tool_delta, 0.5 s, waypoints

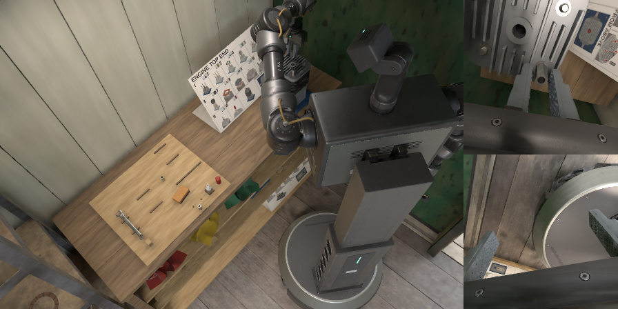R 639 1795 760, 0 100 0, -13 0 -99, 110. L 147 1218 1237, 0 100 0, -76 0 65, 21. Base. Camera 2332, -8 85 52, 100 9 0

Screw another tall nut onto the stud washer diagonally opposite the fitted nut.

R500500500 L500500499500500395500 B500500500
